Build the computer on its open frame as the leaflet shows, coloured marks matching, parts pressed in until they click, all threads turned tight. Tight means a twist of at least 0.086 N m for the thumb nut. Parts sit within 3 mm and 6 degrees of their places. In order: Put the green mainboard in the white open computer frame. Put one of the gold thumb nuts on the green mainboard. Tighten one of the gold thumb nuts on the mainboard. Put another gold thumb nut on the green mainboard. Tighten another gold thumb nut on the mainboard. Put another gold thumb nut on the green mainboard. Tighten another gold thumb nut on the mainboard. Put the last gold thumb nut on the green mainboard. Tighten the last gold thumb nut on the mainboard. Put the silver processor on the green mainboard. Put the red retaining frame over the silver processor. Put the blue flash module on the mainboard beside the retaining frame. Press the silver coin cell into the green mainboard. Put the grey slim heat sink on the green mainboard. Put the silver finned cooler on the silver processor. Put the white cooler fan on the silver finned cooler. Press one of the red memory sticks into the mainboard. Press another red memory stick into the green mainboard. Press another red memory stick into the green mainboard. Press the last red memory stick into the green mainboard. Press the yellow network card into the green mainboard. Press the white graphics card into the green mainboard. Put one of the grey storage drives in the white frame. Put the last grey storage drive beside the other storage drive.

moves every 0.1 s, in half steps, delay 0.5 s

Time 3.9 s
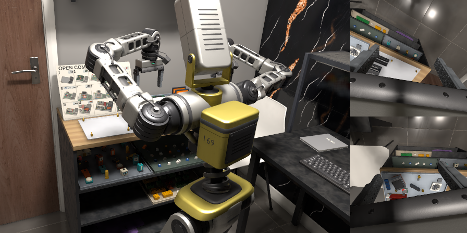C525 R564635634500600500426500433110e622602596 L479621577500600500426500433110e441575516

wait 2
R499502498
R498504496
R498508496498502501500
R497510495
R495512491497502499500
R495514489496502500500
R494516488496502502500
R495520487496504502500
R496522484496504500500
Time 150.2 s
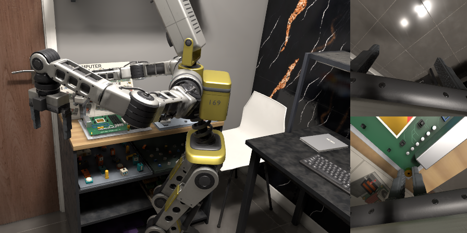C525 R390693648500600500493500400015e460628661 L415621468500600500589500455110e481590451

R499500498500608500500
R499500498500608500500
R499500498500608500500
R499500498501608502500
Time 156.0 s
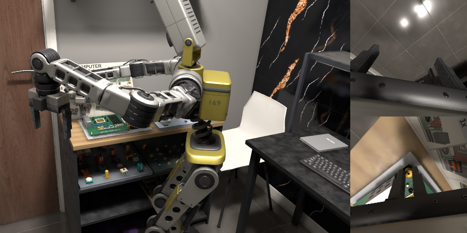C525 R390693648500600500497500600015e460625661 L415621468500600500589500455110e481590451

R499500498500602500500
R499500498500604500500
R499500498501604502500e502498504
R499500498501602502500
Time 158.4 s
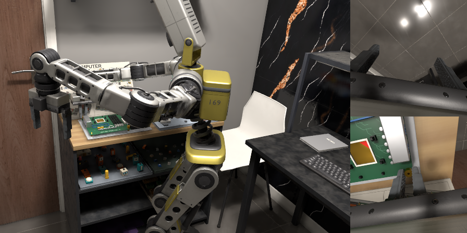C525 R390693648500600500413500451015e461629661 L415621468500600500589500455110e481589451

R499500498501602502500
R499500498498580501500
R499500498498538501500
hold
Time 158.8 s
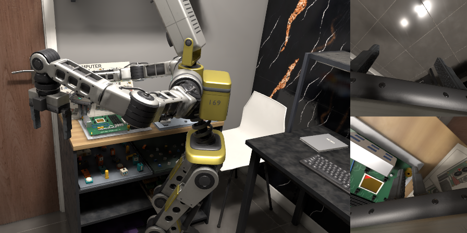C525 R390693648500600501407500537015e460629660 L415621468500600500589500455110e481589451

R499500498500500500500
hold
hold
R499500498500500500510
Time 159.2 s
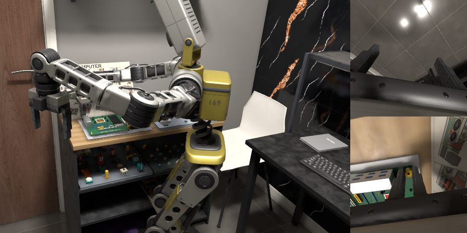C525 R390693648500600501454500589015e461631659 L415621468500600500589500455110e481589451

R499500498500500500508
hold
R501500502500498500500
R501500502500476500500
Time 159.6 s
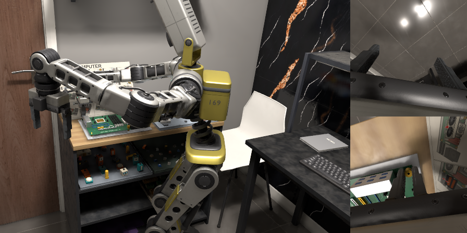C525 R390693648500600500458500591015e461631659 L415621468500600500589500455110e481589451

R501502502500434500500e501492506
R500500500500406500500
R500498500500400500500
R500500500500398500500
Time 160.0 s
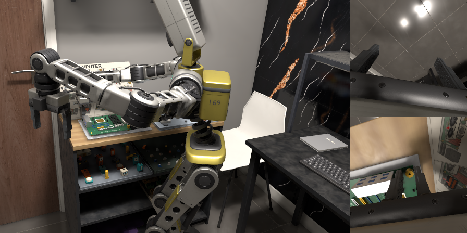C525 R390693648500600500458500591023e461631659 L415621468500600500589500455110e481589451

R501500502500398500500
R500500500500398500500
R500500500500398500500e497490504
R500500500500396500500
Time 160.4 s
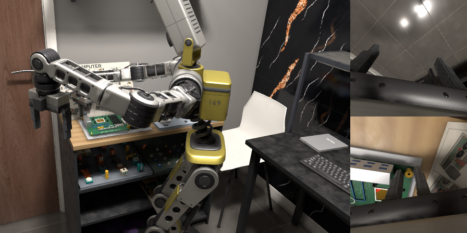C525 R390693648500600500418500557023e461630660 L415621468500600500589500455110e481590451

R500500500500396500500
R499500498500398500500
R500500500500398500500
R500500500500398500500
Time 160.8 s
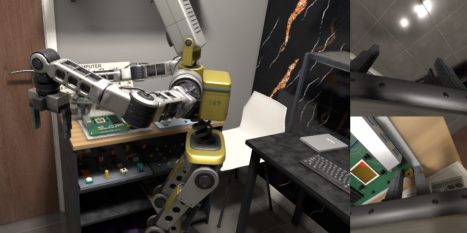C525 R390693648500600500401500483023e461630661 L415621468500600500589500455110e481589451

R500500500500398500500e496490502
R500500500500398500500
R501498502500398500500
R500500500500398500500
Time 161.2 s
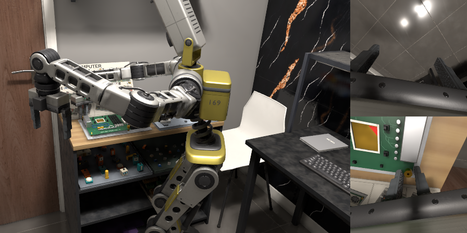C525 R390693648499600500435500424023e461628661 L415621468500600500589500455110e481589451

R500500500502398499500
R500500500502398499500
R500500500500396500500
R500500500500396500500e498492501
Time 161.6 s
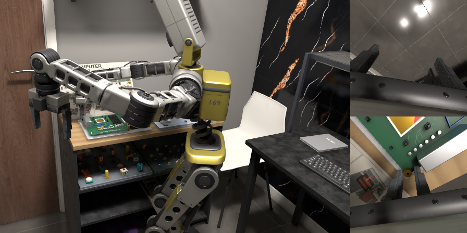C525 R390693648499600499516499401023e460627662 L415621468500600500589500455110e481589451

R500500500500398500500
R500500500500398500500
R500500500500398500500
R500500500500398500500
